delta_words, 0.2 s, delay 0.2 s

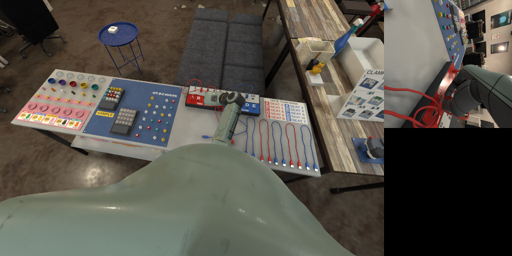R 129 798 616, 17 78 60, -98 5 21, 1, tips 18 42 148, 21 70 150, 8 54 75, -13 51 68. Base. Camera 861, 0 88 47, 100 0 0

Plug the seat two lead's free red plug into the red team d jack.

R left 4 up 2 away 4 tipnear 15 cw 1 tipright 1 close 1t502506499i501494499m500500501r500500500 B500500500
